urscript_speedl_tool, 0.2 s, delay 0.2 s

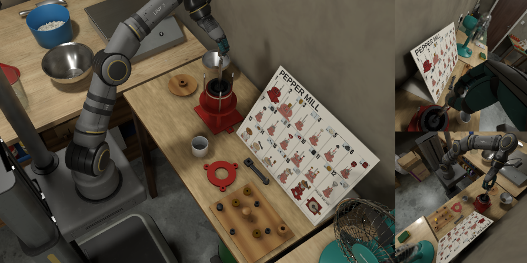R 75 844 921, 28 95 13, 42 0 -91, 18, tips 13 25 104, 17 55 105, 3 55 105. Base. Camera 1183, 0 81 58, 100 0 0

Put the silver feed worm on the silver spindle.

speedl(in_tool([-0.011, -0.011, 0.034, -0.48, -0.20, -0.15]), a=5)
rq_move(247)
set_thumb([0.000, 0.000, 0.000])
set_index([0.000, 0.000, 0.000])
set_middle([0.000, 0.000, 0.000])
set_base([0.000, 0.000, 0.00])
